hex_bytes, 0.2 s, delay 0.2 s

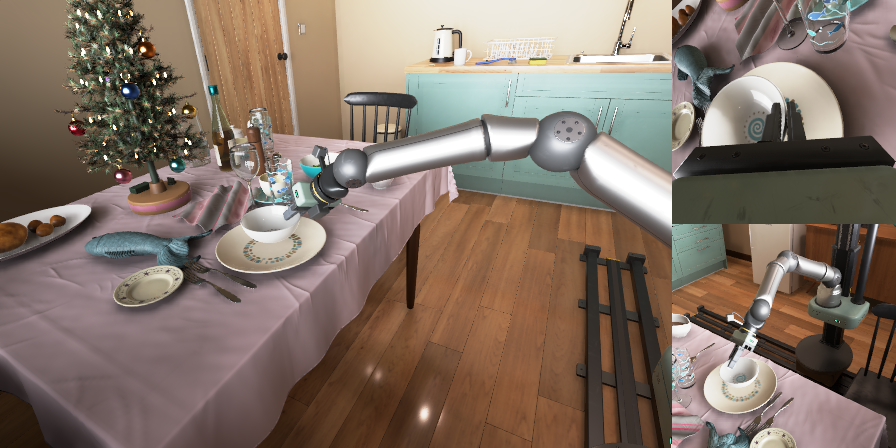R -132 389 782, -67 62 41, 71 35 61, 7. Base. Camera 455, -3 47 88, 100 7 0

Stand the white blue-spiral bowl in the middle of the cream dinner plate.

7AB82F854800800800FFF800800800
